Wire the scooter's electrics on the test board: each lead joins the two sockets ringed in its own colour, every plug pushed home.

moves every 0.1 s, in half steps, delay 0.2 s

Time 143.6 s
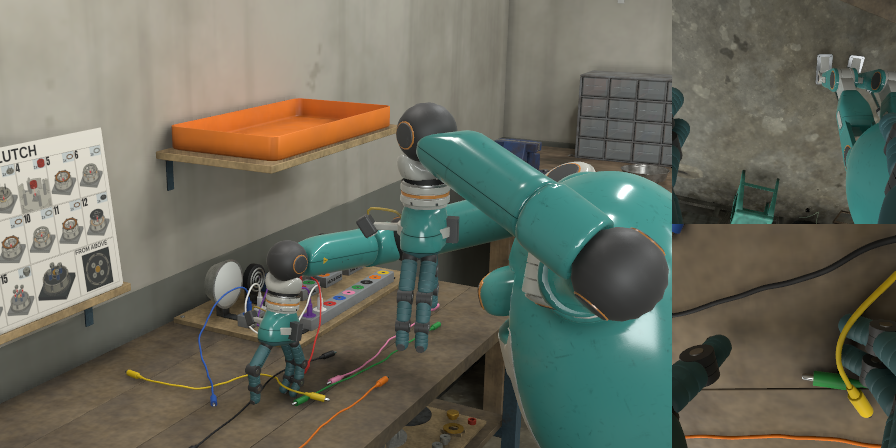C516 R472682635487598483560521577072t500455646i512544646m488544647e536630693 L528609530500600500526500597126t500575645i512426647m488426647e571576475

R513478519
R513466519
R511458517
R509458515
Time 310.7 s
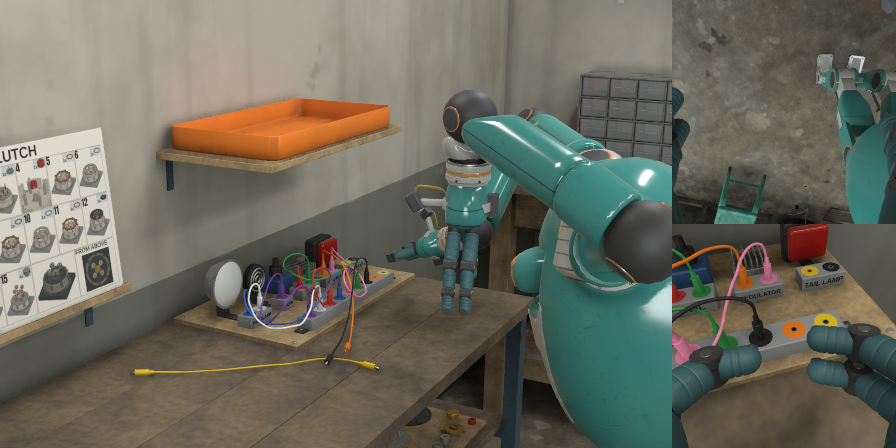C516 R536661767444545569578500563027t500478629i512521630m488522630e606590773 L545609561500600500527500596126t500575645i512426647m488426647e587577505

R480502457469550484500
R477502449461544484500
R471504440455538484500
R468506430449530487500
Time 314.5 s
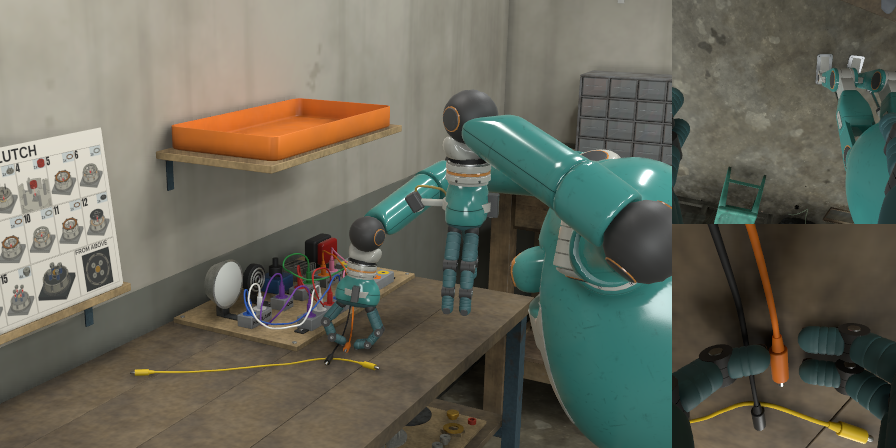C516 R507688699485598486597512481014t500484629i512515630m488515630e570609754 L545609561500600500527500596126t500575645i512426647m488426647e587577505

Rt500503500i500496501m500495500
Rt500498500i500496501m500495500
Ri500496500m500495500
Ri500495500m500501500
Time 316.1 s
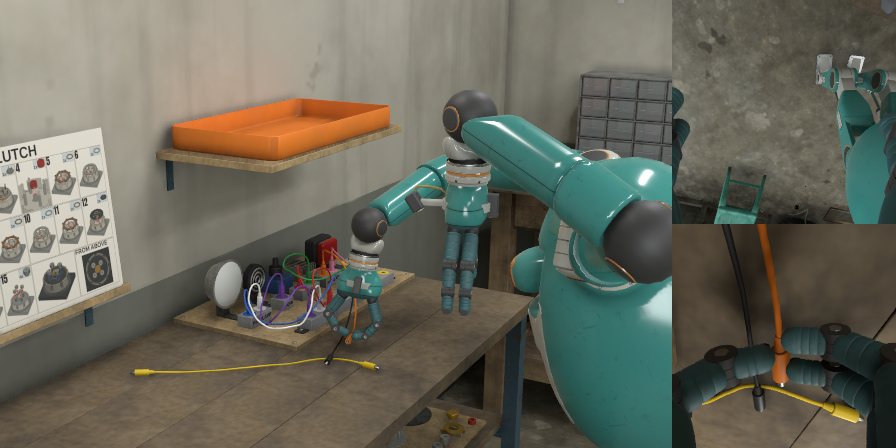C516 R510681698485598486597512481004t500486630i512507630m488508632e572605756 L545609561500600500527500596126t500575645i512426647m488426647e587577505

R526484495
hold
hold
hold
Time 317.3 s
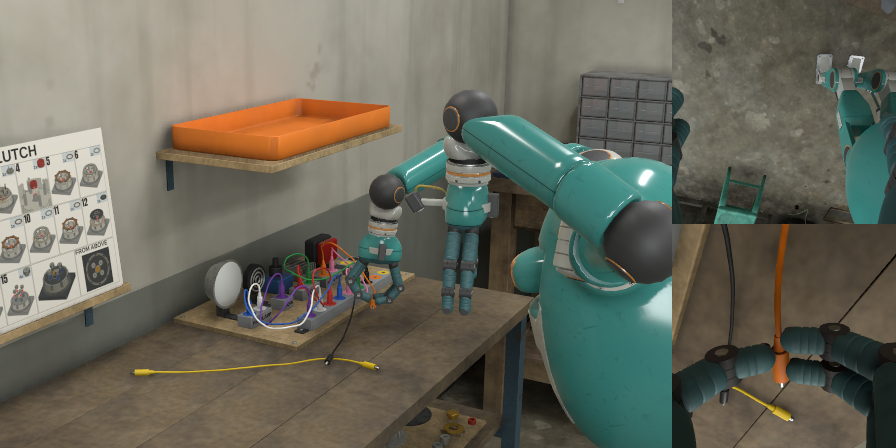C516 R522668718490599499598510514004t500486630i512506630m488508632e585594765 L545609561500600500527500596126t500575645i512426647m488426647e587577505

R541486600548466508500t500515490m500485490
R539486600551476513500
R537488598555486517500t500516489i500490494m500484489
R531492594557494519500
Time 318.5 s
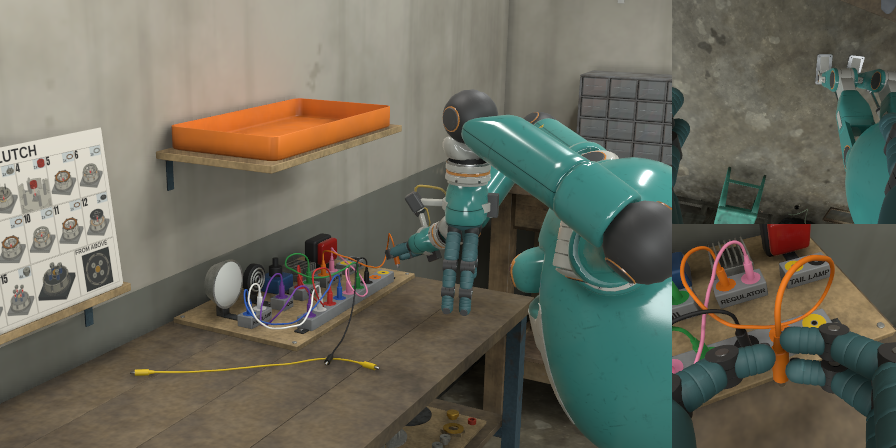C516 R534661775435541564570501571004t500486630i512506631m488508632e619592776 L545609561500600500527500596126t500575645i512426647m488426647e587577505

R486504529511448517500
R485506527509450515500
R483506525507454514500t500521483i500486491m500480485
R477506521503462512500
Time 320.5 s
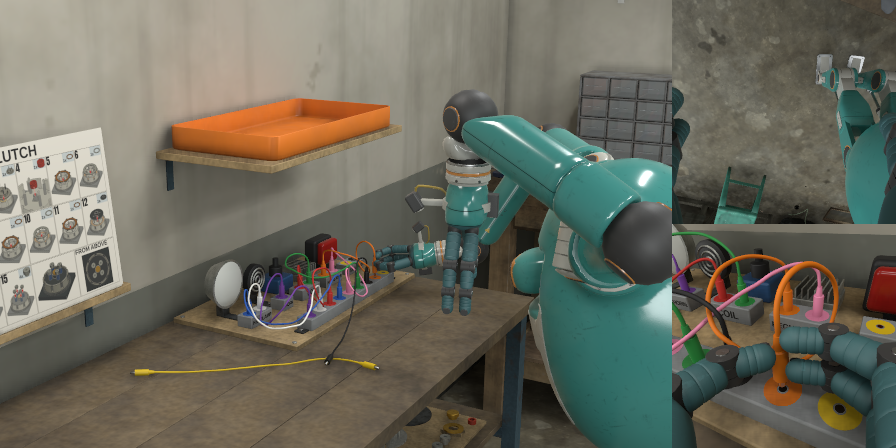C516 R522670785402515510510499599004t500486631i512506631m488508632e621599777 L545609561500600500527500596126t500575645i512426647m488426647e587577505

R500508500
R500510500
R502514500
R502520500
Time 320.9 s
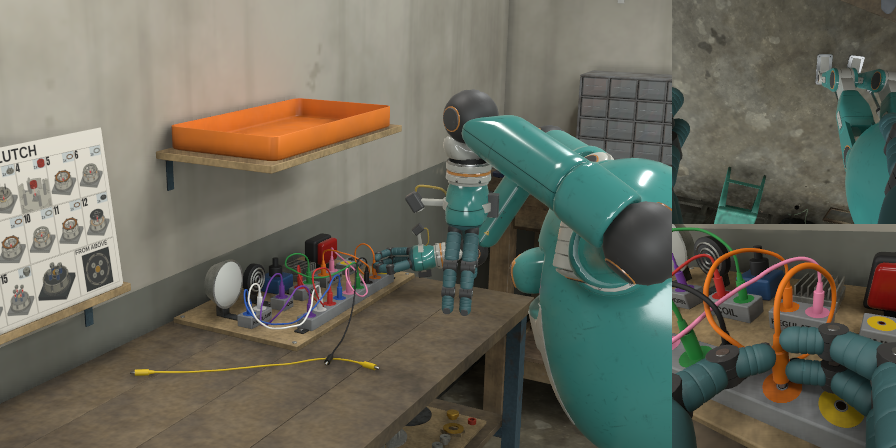C516 R522671785402514510510499599004t500486631i512506631m488508631e620600777 L545609561499600500527500596126t500575645i512426647m488426647e587577505

R502524500
R504530498t500523482i500483487m500479486
R504530498
R504530498
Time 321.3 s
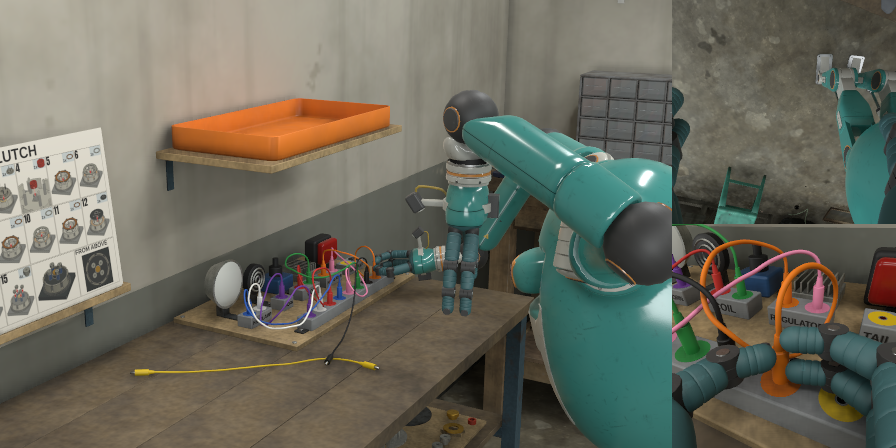C516 R522673786401513511511499599003t500486631i512506631m488508631e619602777 L545609560500600500527500596126t500575645i512426647m488426647e587577505

hold
hold
R502520498
R502512498
R500504498
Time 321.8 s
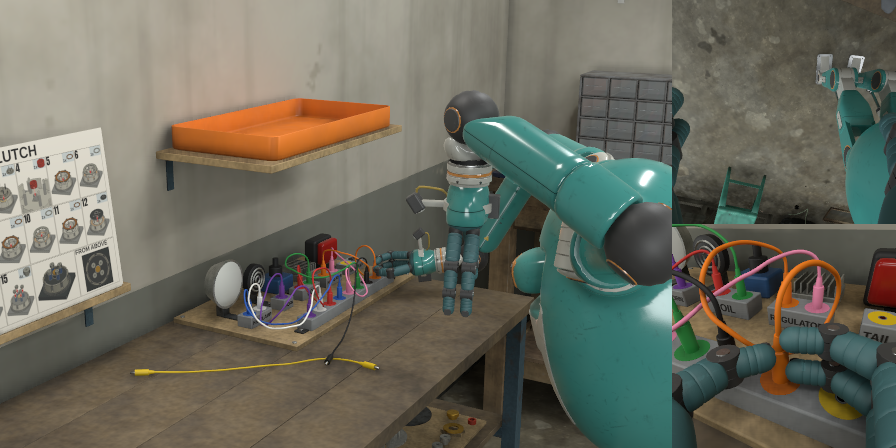C516 R522673786401513511511499599003t500487631i512506631m488508631e619603777 L545609560500600500527500596126t500575645i512426647m488426647e587577505

R500498498
R500496500
hold
hold
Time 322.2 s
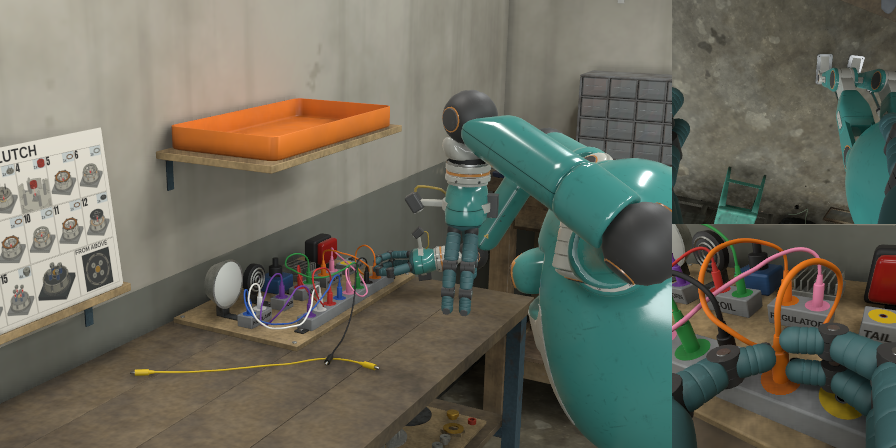C516 R522673785402515511511499599003t500487631i512506631m488508632e620601777 L545609561500600500527500596126t500575645i512426647m488426647e587577505

R500498500t500523483i500483488m500480487
R500500498t500516489i500490493m500486491
R502500498t500503495i500504498m500501497
R506498498t500492500i500514500m500512499
R518492499t500490499i500516500m500513499
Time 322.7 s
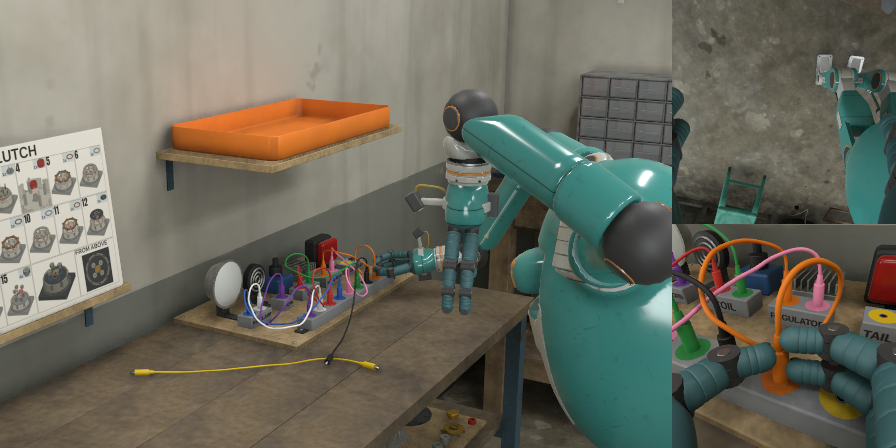C516 R522673785402515510510499599004t500487630i512507630m488509632e620602777 L545608561499600500527500596126t500575645i512426647m488426647e587577505

R530488498t500490501m500511500
R536484496t500496500i500505500m500505500
R538478496
R534478496
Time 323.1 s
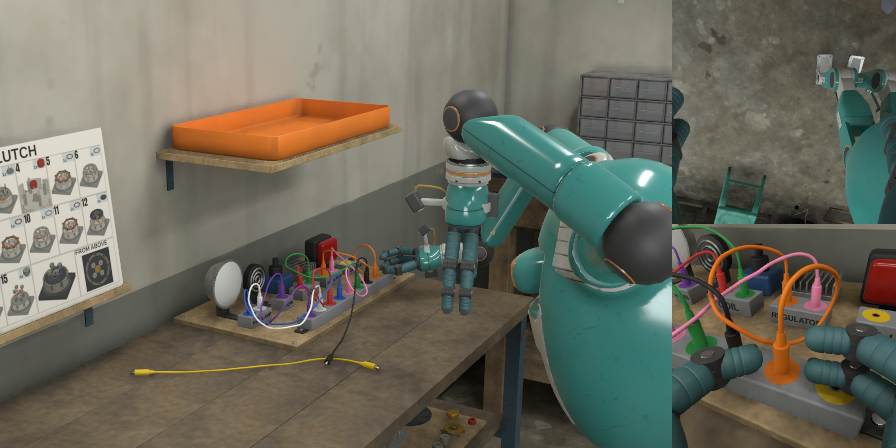C516 R528670785402515511511499599027t500477630i512521630m488521630e625598777 L545609561499600500527500596126t500575645i512426647m488426647e587577505

R526482495
R514492499
R504498500
hold
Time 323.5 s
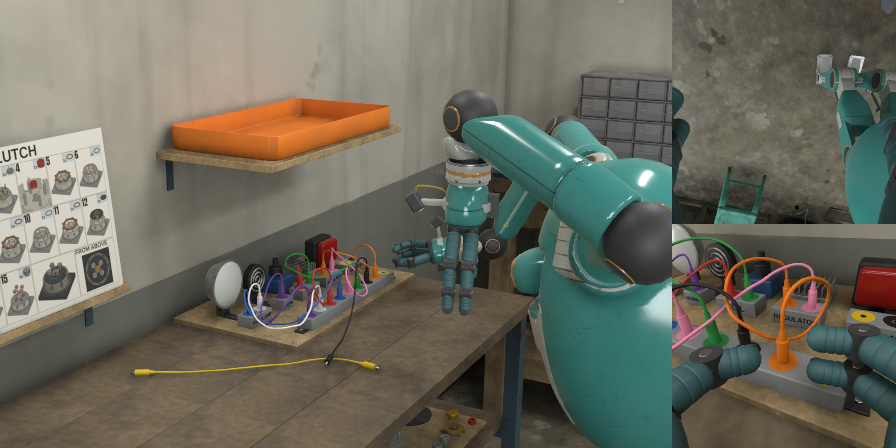C516 R534666784402515511510499599027t500477630i512521630m488521631e630594776 L545609561499600500527500596126t500575645i512426647m488426647e587577505

hold
R522484491500490492500
R543470480499478484500
R538470460499468474500
R519482441500462466500
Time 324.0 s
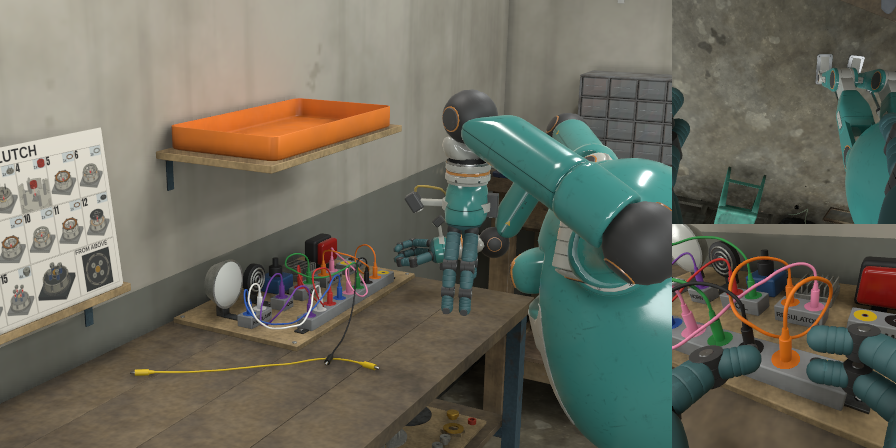C516 R537664783402519505505498600027t500477630i512521630m488521631e636588775 L545609561500600500527500596126t500575645i512426647m488426647e587577505

R501492434502470458500
R491498433506480456500
R487498437508492458500
R483498441508506462500
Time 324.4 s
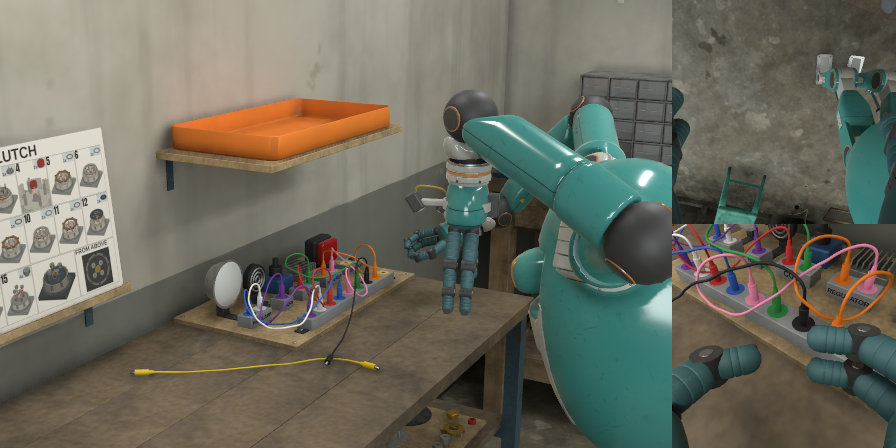C516 R540661769412544483481500598027t500477630i512521630m488521631e643581772 L545609561500600500527500596126t500575645i512426647m488426647e587577505

R483500437506514464500
R483504435504518464500
R483506435504524464500
R479504435502528466500
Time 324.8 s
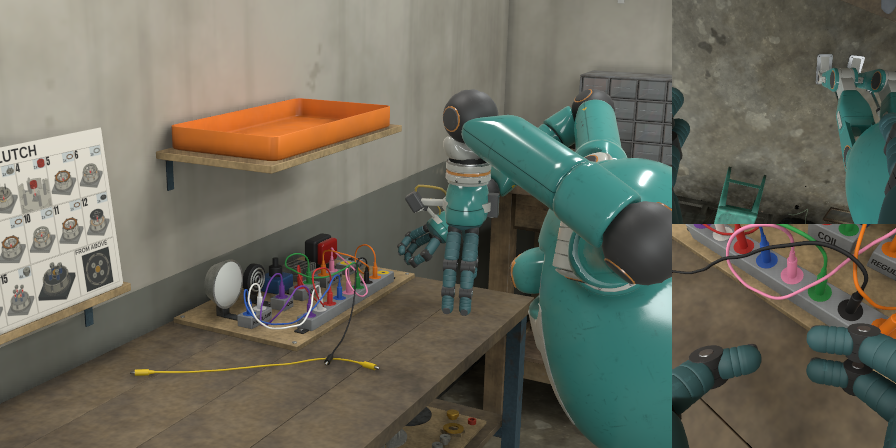C516 R537661755428568489485500599027t500477630i512521630m488521631e640581772 L545609561500600500527500596126t500575645i512426647m488426647e587577505

R477504433500530464500
R478504427498534462500
R474506417496536460500e362562497
R469508408494538458500e345560478
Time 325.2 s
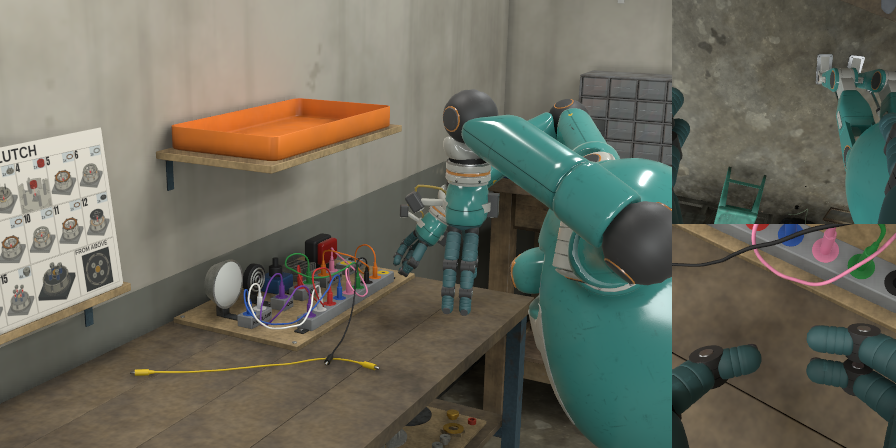C516 R533663740448585503507501600027t500477630i512521630m488521631e620590775 L545609561499600500527500596126t500575645i512426647m488426647e587577505

R467512400490536457500
R465514394488534459500
R466512390486530463500
R466516390486526467500
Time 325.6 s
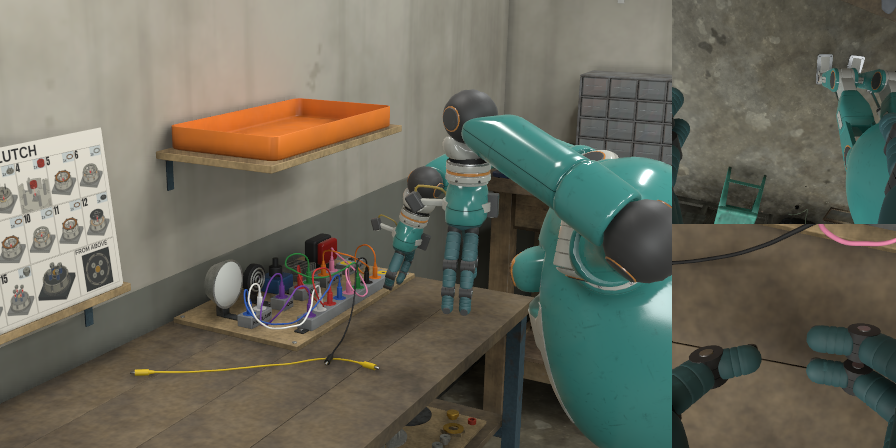C516 R528665719479598507534501594027t500477630i512521630m488521631e587601767 L545609561500600500527500596126t500575645i512426647m488426647e587577505

R466520392485524471500
R467522396485520475500
R473522406487516481500e440522431
R478522419491512489500
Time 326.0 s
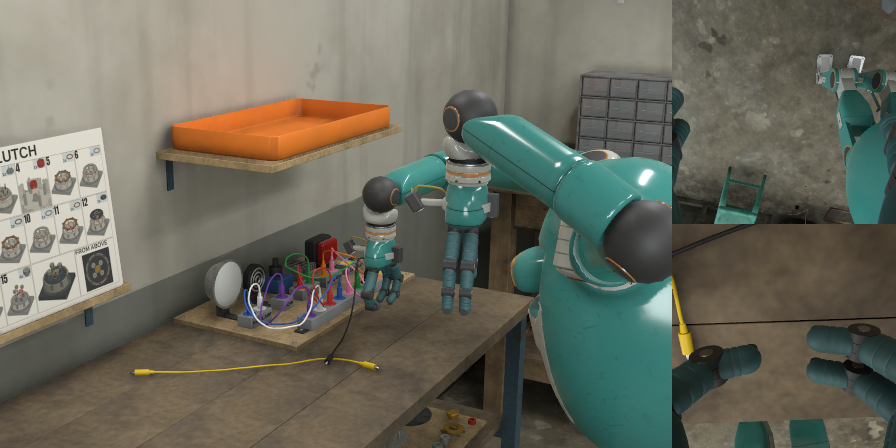C516 R521669694505600497552500585027t500477630i512521630m488521631e566609749 L545609561500600500527500596126t500575645i512426647m488426647e587577505

R482522431494508494500
R487524445496504496500
R492516466
R497508486
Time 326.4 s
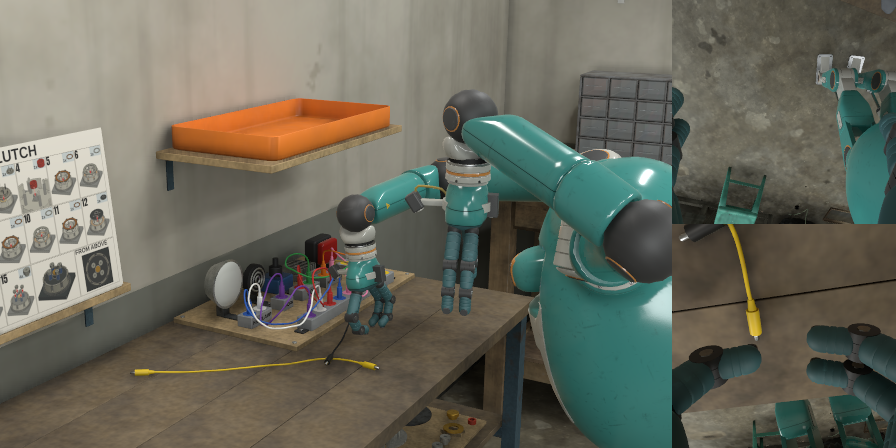C516 R517673677514599490559499581027t500477630i512521630m488521631e558613737 L545609561500600500527500596126t500575645i512426647m488426647e587577505

hold
hold
hold
R496520504
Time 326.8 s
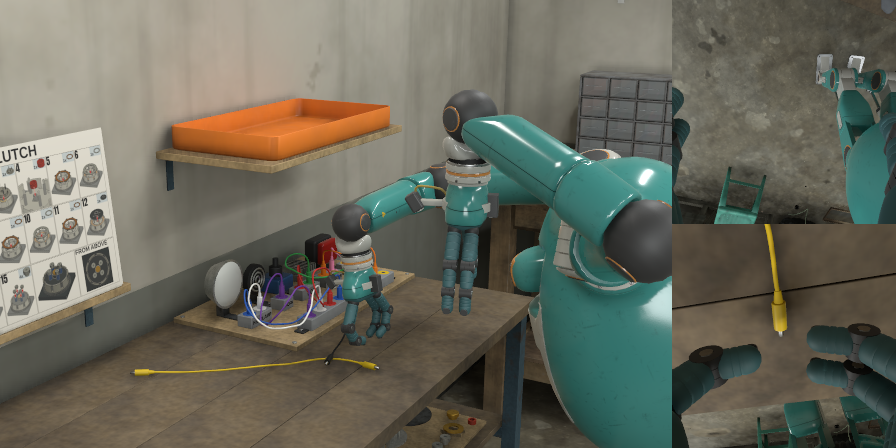C516 R516675674514598490559500581027t500477630i512521630m488521631e557614736 L545609561500600500527500596126t500575645i512426647m488426647e587577505

R492540506
R492544504
R494538502500500502500
R498532502
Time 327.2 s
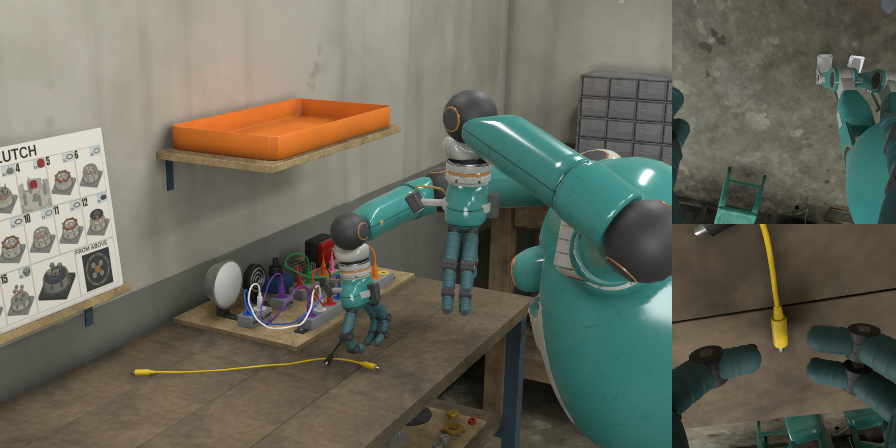C516 R514682675514598490559500581027t500477630i512521630m488521631e557617735 L545609561500600500527500596126t500575645i512426647m488426647e587577505

R500526502
R500520500
R500514500
R500508500
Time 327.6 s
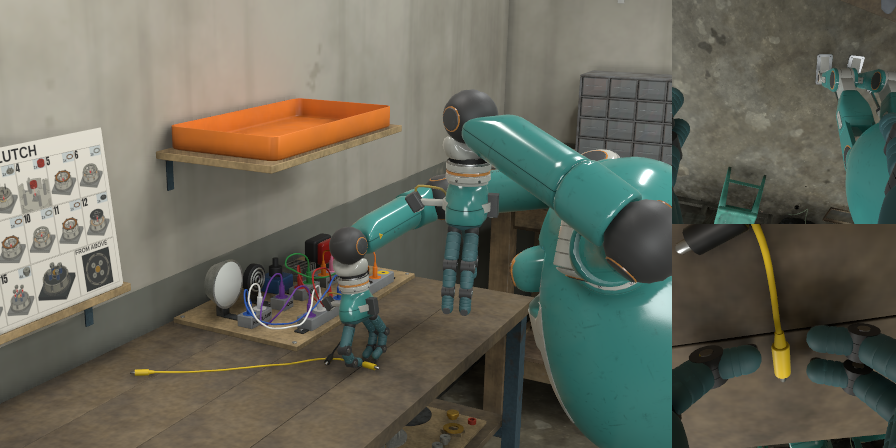C516 R514688675513599490559500581027t500477630i512521630m488521631e557620734 L545609561500600500527500596126t500575645i512426647m488426647e587577505

hold
hold
R500502500i500500501
R500504500
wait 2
Rt500505500i500496501m500495500
hold
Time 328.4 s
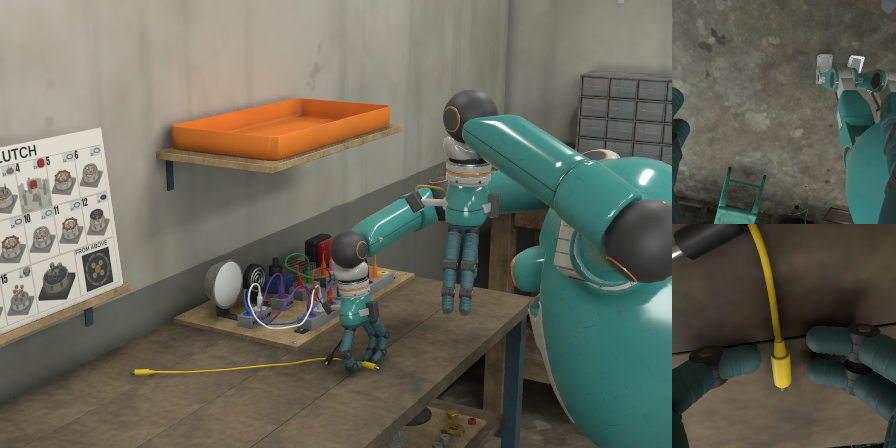C516 R514689675513599490559500581027t500477630i512521630m488521631e557621734 L545609561500600500527500596126t500575645i512426647m488426647e587577505

Ri500496501m500495500
Rt500503500i500496501m500495500
Rt500503500i500496501m500495500
Rt500503500i500496501m500495500
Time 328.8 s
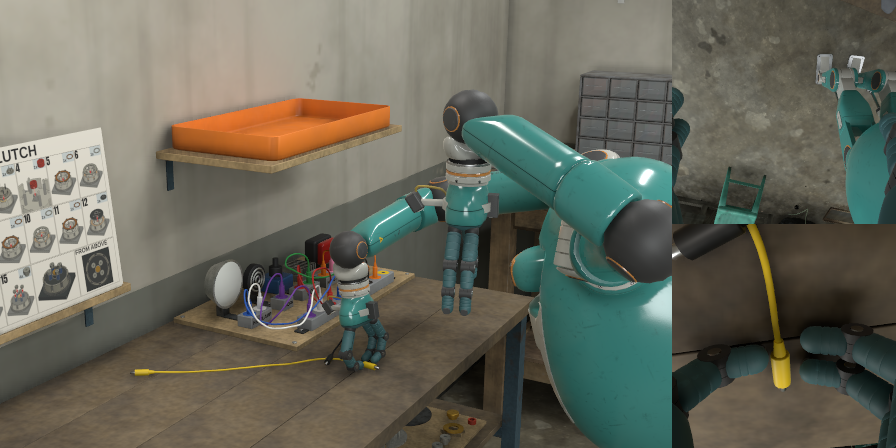C516 R514689675513599490559500581017t500482630i512517630m488516631e557621734 L545609561500600500527500596126t500575645i512426647m488426647e587577505

Rt500503500i500496501m500495500
Rt500504500i500496501m500495500
Rt500504500i500496501m500499500
Rt500498500i500496501m500501500
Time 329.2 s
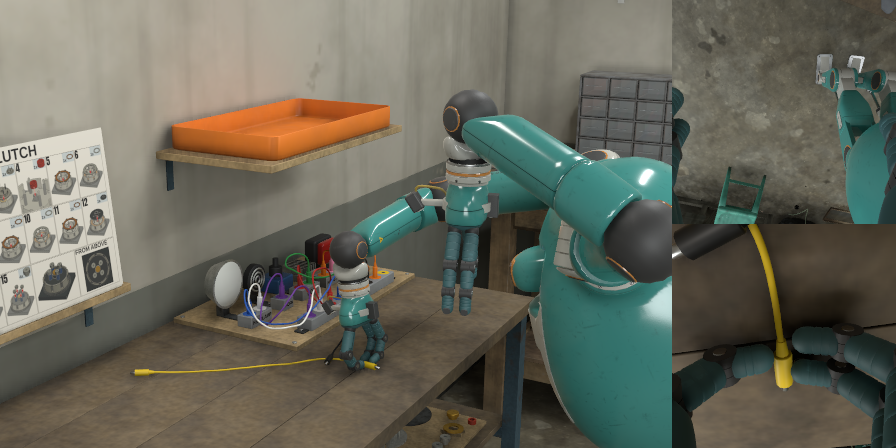C516 R514689675513599490559500581008t500486630i512512630m488511631e557621734 L545609561500600500527500596126t500575645i512426647m488426647e587577505

R500504500i500496501
Rt500504497i500498499m500495497
Rt500514492i500494496m500489494
Rt500520486i500489492m500484490
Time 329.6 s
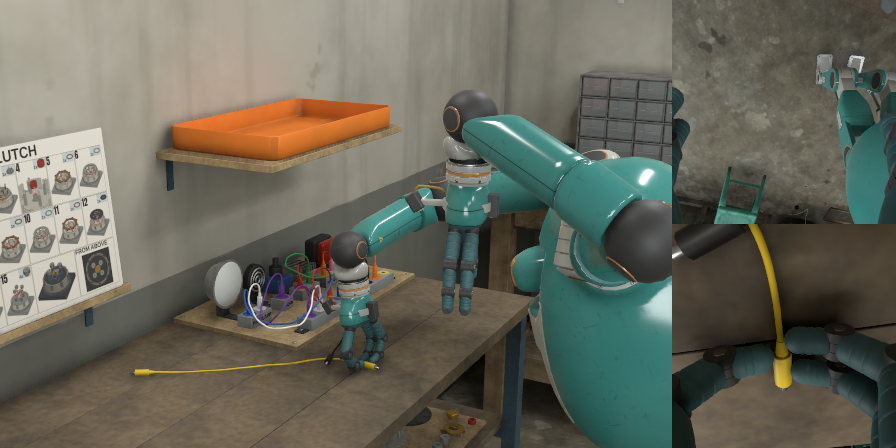C516 R514689675513599490559500581007t500485629i512508630m488511631e557621734 L545609561500600500527500596126t500575645i512426647m488426647e587577505

R500500500t500520486i500486491m500483489
R500492500m500482489
R500486500t500517488i500488493m500484491
R500482500t500514490i500490495m500486492
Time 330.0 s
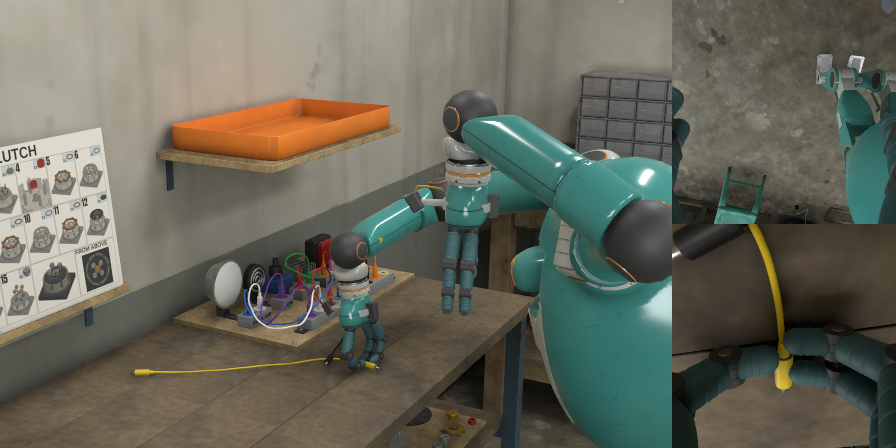C516 R514688675513599490559500581003t500489629i512508628m488510630e557621734 L545609561500600500527500596126t500575645i512426647m488426647e587577505

R500478500
R498472500m500486492
R498476500
hold
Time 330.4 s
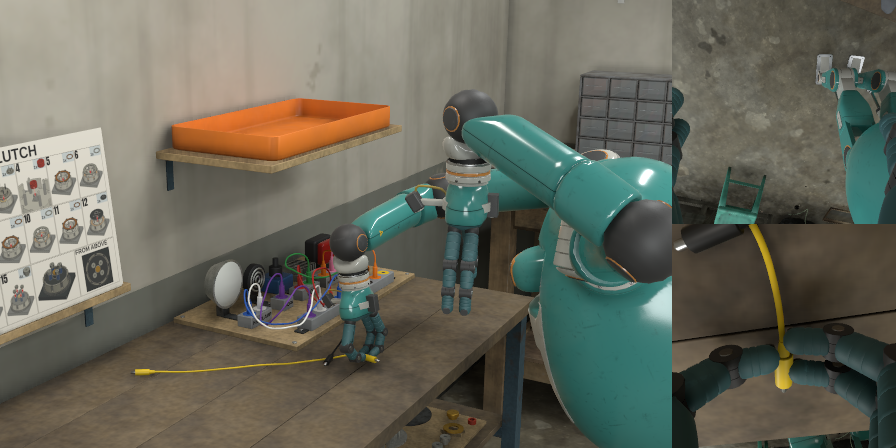C516 R514683675513599490559500581003t500489629i512508629m488510631e557618735 L545609561500600500527500596126t500575645i512426647m488426647e587577505

hold
hold
R529492518
R558486537
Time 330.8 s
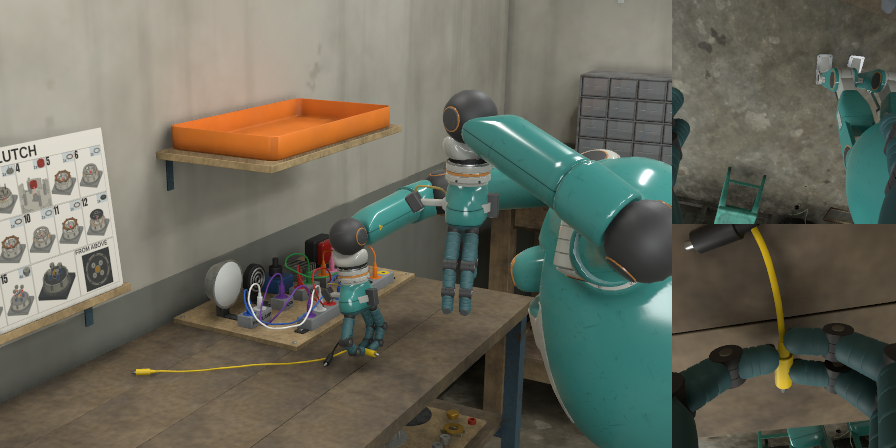C516 R514682675513599490559500581003t500489629i512508629m488510631e557617735 L545609561500600500527500596126t500575645i512426647m488426647e587577505

R575484558500498500500
R582484572500496498500
R584486580498496498500t500516490i500489494m500485492
R580490582498496498500t500517488i500487493m500483491
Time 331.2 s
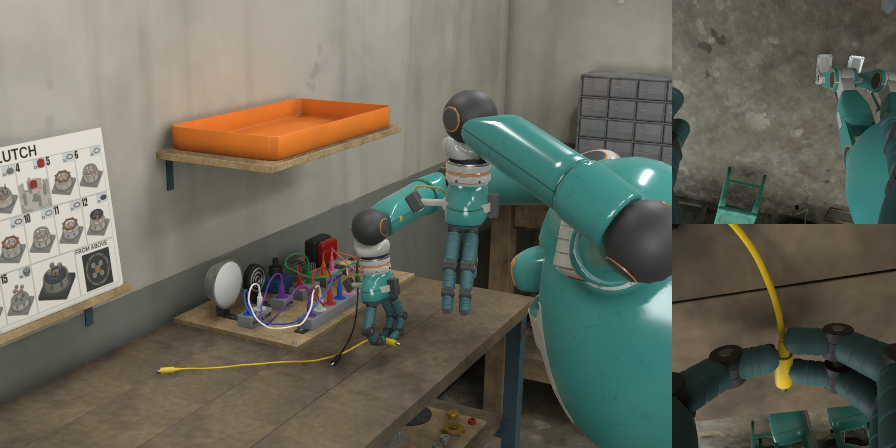C516 R529679687513599490558500582003t500489629i512508629m488510631e568614751 L545609561500600500527500596126t500575645i512426647m488426647e588577505

R580492586500496496500
R580492588500494496500t500516489i500488493m500485491
R578494588498494498500
R573494590498494498500m500485491
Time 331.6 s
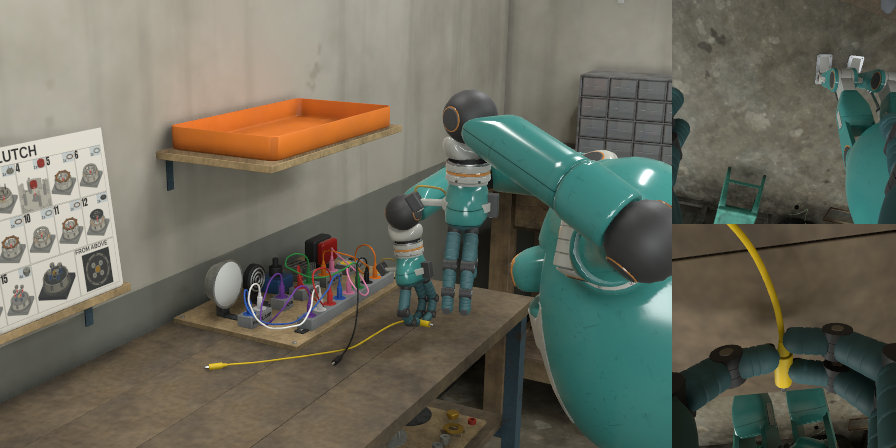C516 R547677706514598490555500584003t500489630i512508630m488510631e588609767 L545609561500600500527500596126t500575645i512426647m488426647e588577505

R571496592e600450533
R571496590500496498500
R573496592500494496500
R571496594500494496500
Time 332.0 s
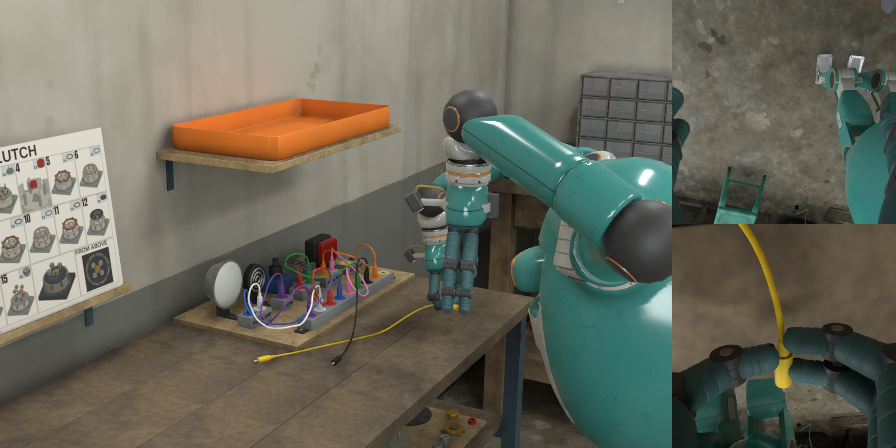C516 R563676726515598490552500585003t500489630i512508630m488510631e611599775 L545609561500600500527500596126t500575645i512426647m488426647e587577505

R569498594498496498500
R569498594498496498500
R569498594500494498500
R569498596500494498500
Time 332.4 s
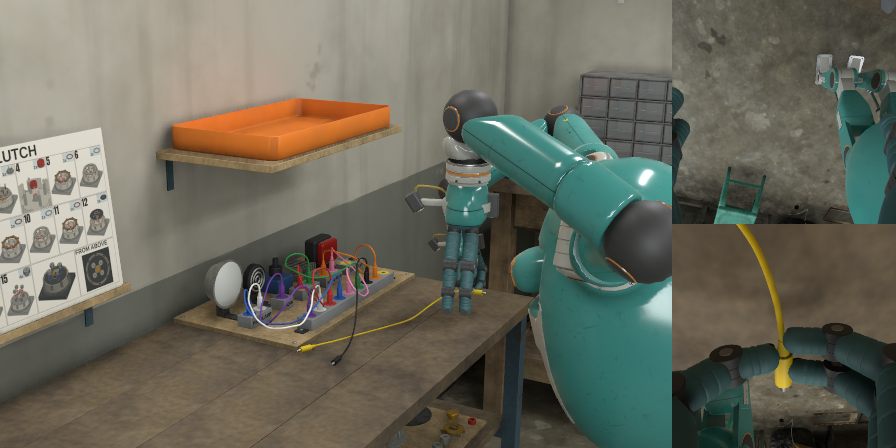C516 R578675747517598490549500587003t500489630i512508630m488510631e632586775 L545609561500600500527500596126t500575645i512426647m488426647e587577505

R567498596500494498500
R567498596500494498500
R565498596
R563498591500496498500
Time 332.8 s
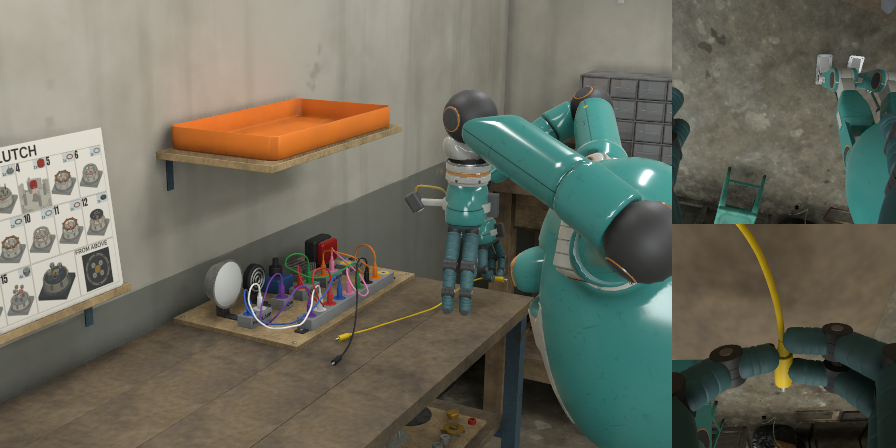C516 R593675769518598491545500589003t500489630i512508630m488510631e644576770 L545609561500600500527500596126t500575645i512426647m488426647e587577505

R556498579e520490491
R548498571500496500500
R537498558
R530500544
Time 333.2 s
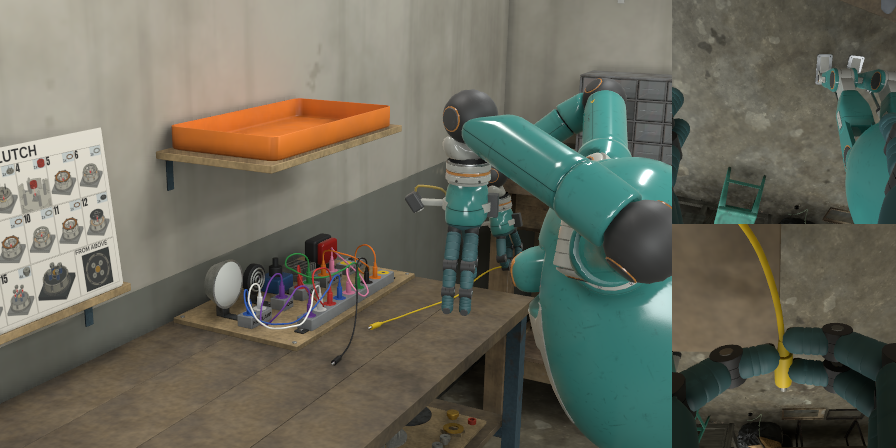C516 R605675787519598491543500590003t500489630i512508630m488510631e648573768 L545609561499600500527500596126t500575645i512426647m488426647e588577505

R517498523
hold
R500500500
hold
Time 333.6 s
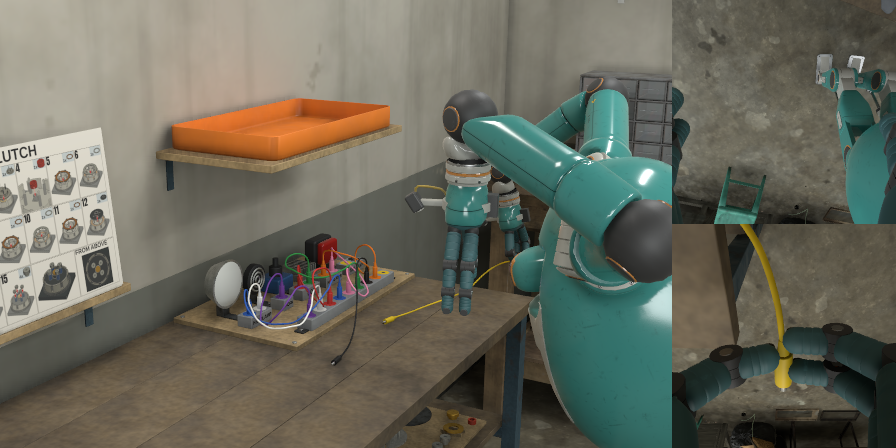C516 R609674794519598492542499591003t500489630i512508630m488510631e649572767 L545609561500600500527500596126t500575645i512426647m488426647e587577505

hold
hold
hold
R498500498
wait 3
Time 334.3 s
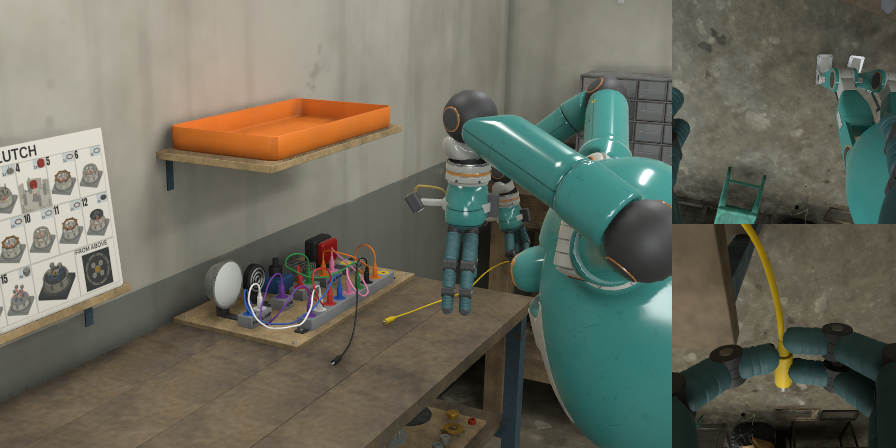C516 R609674793519598492542499591003t500489630i512508630m488510631e649572767 L545609561500600500527500596126t500575645i512426647m488426647e587577505

R472484505502498504500
R442470507505496512500
R420466504511494527500
R406466501516490539500
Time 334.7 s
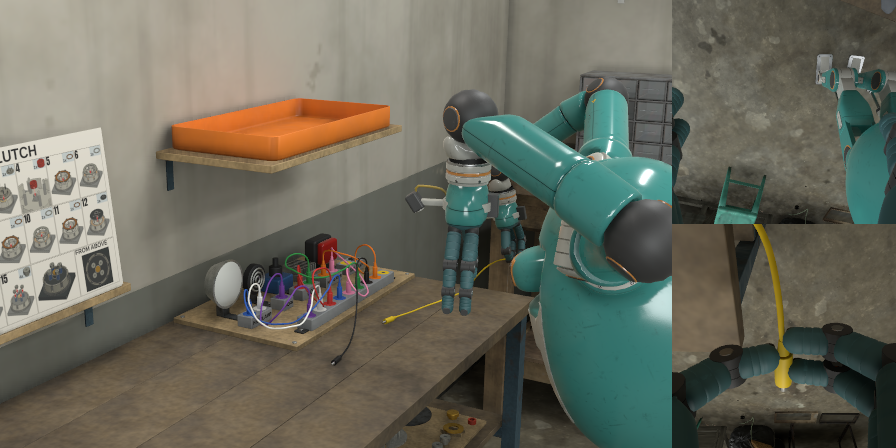C516 R602671794515599494541499591003t500489630i512508630m488510631e648572767 L545609561500600500527500596126t500575645i512426647m488426647e587577505

R398470503520488547500
R394478504519488553500
R394482506517488555500t500517487i500487492m500484490
R393486510517488553500t500519486i500486491m500482489e500514506
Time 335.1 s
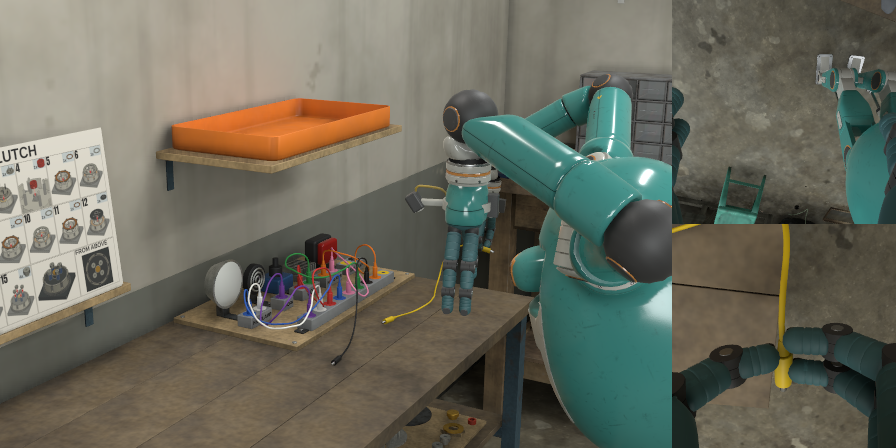C516 R579664795481598507533500594003t500489630i512508630m488510631e650570766 L545609561500600500527500596126t500575645i512426647m488426647e587577505

R393490514517490555500t500521484i500484490m500480487
R393494520515490555500
R394496527515492555500
R394500533515494555500
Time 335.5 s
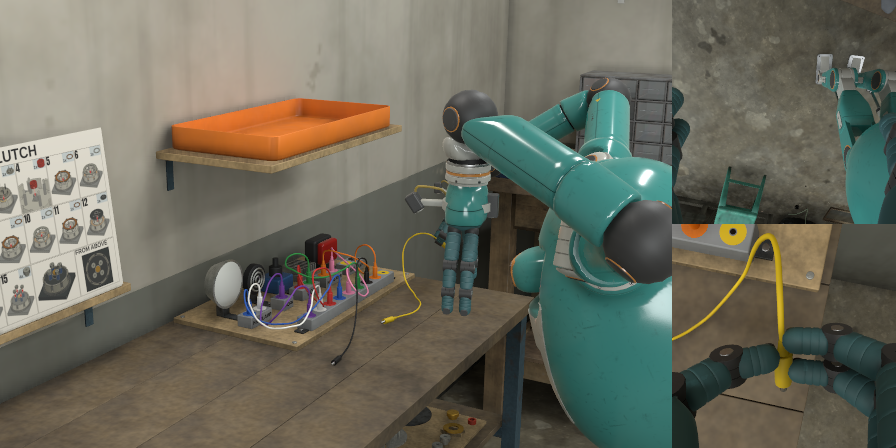C516 R555661798443581515526500597003t500489630i512507630m488510631e648574768 L545609561500600500527500596126t500575645i512426647m488426647e587577505

R396504537513494555500
R398506539513494555500
R398510541513494555500
R404514541511496551500
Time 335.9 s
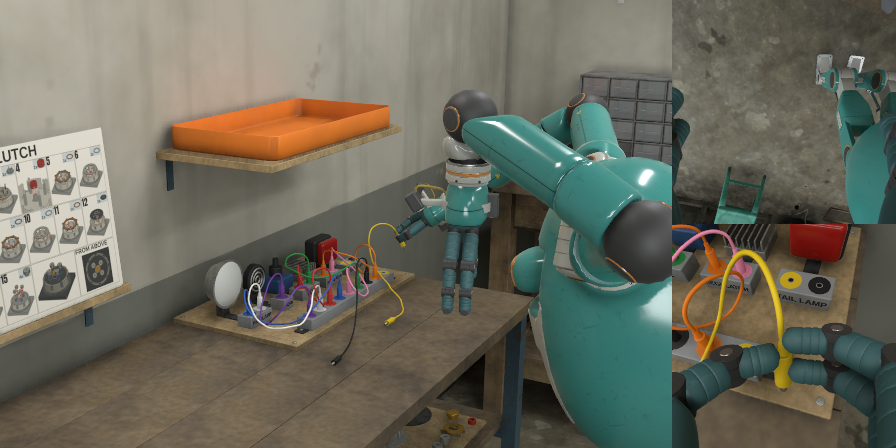C516 R531660805414549518521501598003t500489630i512507630m488510631e636586774 L545609561499600500527500596126t500575645i512426647m488426647e587577505

R414516534508498538500
R424516528507500526500
R439514521503502514500
R451512513502502506500
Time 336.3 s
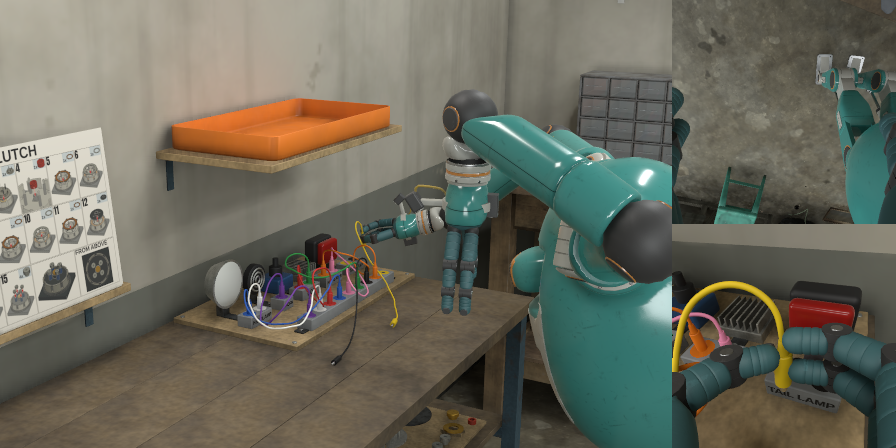C516 R511661812404520517518501598003t500489630i512507630m488510631e621604777 L545609561499600500527500596126t500575645i512426647m488426647e587577505

R474508509t500520485i500485491m500481488
Rt500517488i500488493m500484490
Rt500516489i500489494m500485491
hold
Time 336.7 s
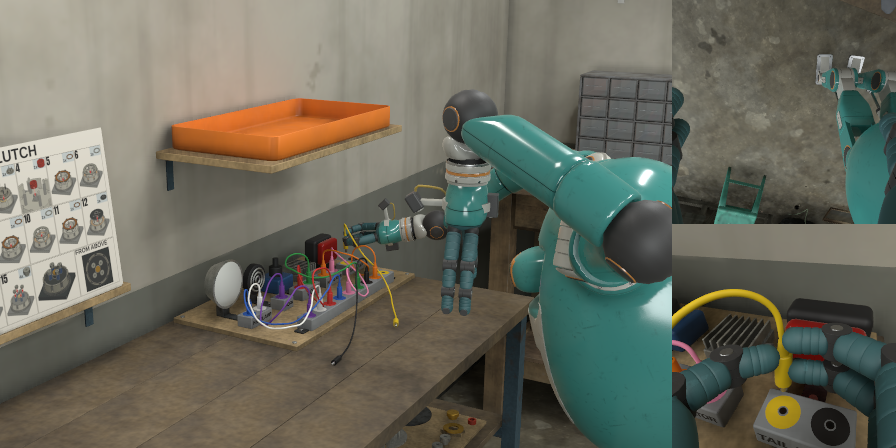C516 R505663814403517518519500598003t500489630i512507630m488510631e615609776 L545609561500600500527500596126t500575645i512426647m488426647e587577505

R500500500
hold
R500504498504500502500
R500512496508498504500
R500518494510498505500
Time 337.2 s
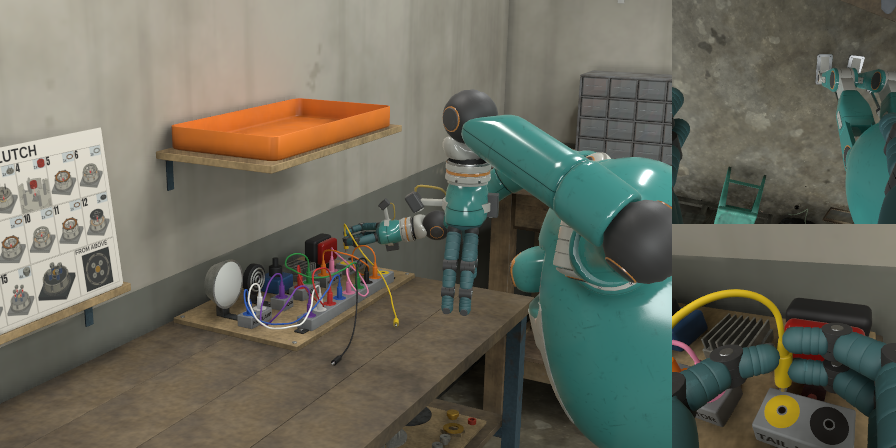C516 R505663814403517519519500598003t500489630i512507630m488510632e615609776 L545609561500600500527500596126t500575645i512426647m488426647e587577505

R502518494508500504500
R502516496504500504500
R502516498
R498514500
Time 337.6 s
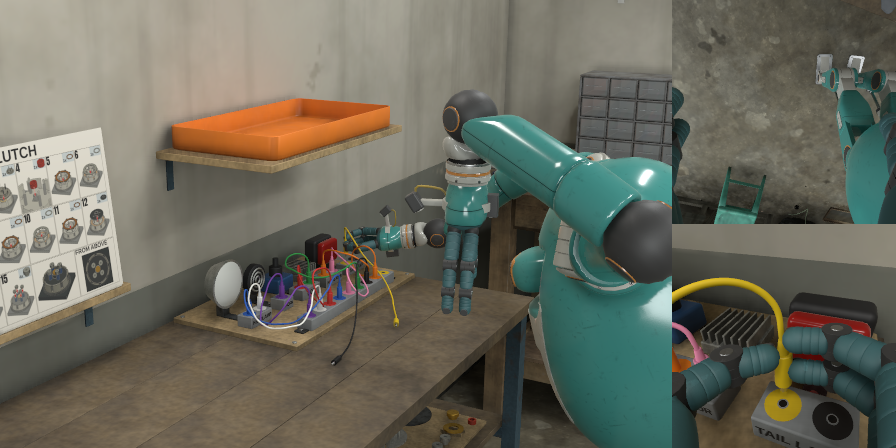C516 R505666813403513519518495598003t500489630i512507630m488510632e614613775 L545609561500600500527500596126t500575645i512426647m488426647e587577505

R496510500
R498508500
R500508500
R500508500
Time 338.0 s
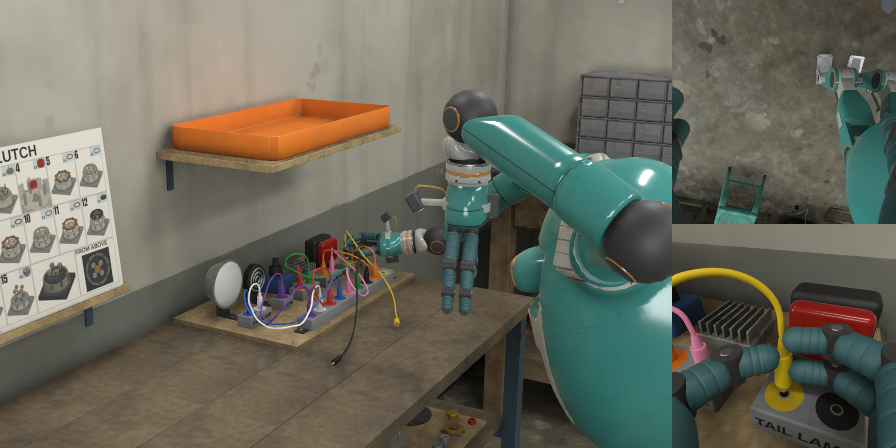C516 R505669813403512519518495598003t500489630i512507630m488510632e613615775 L545609561500600500527500596126t500575645i512426647m488426647e587577505

R502510500
R502516498t500517488i500488492m500484490e492502498
R502524498500500498500t500519486i500486491m500482489
R502532498t500521484i500485490m500481488
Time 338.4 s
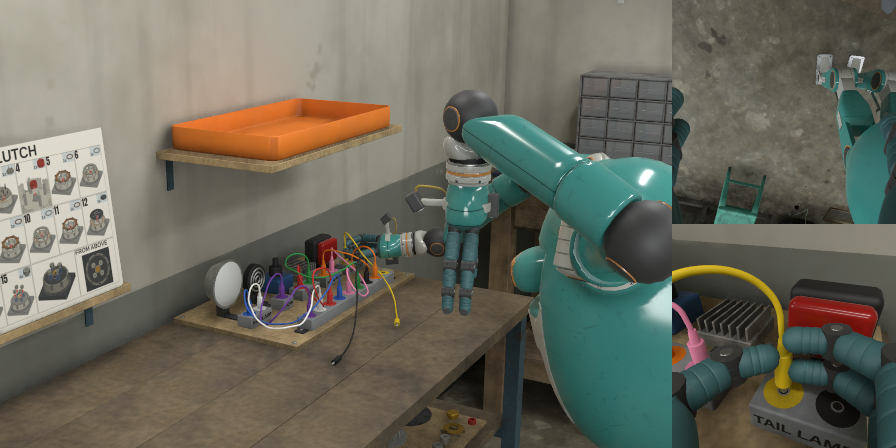C516 R505670813402512519518495598003t500489630i512507630m488510632e612616775 L545609561499600500527500596126t500575645i512426647m488426647e587577505

R504540498t500521483i500484489m500480487
R506542498
R506538498
R504534498
